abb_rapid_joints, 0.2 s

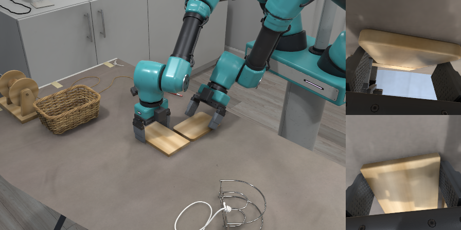R joints -18 74 60 -24 54 -66, 773 3 15, 0 0 -100, -99 -17 0, 91. L joints -9 56 124 -141 48 153, 619 53 25, 64 11 -76, -17 99 0, 89. Camera 1272 836 709, -48 -69 -55, -82 57 0
T_ROB_R: MoveAbsJ [-18.3,74.4,60.5,-23.6,54.4,-66.1], vmax, fine, tool0;
T_ROB_R: g_MoveTo 90.5;
T_ROB_L: MoveAbsJ [-9.5,56.5,124.1,-141.4,48.1,153.2], vmax, fine, tool0;
T_ROB_L: g_MoveTo 89.0;

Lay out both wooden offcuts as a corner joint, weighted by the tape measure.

T_ROB_R: MoveAbsJ [-18.3,74.5,60.2,-23.2,54.6,-66.4], vmax, fine, tool0;
T_ROB_R: g_MoveTo 94.0;
T_ROB_L: g_MoveTo 76.0;
